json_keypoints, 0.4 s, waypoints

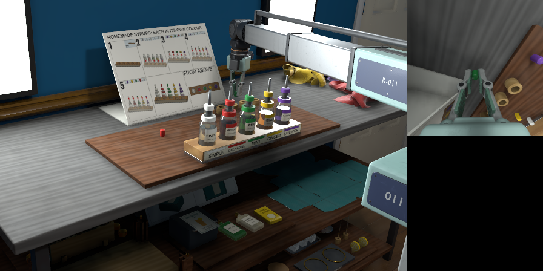R -324 -959 37, 0 0 -100, -39 92 0, 13. Base. Camera 900 277 588, -60 -69 -39, -77 64 5
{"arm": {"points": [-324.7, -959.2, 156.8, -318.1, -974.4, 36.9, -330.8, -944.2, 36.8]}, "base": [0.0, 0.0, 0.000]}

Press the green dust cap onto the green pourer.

{"arm": {"points": [-318.5, -951.1, 184.9, -314.4, -960.6, 64.9, -322.2, -941.9, 64.8]}}
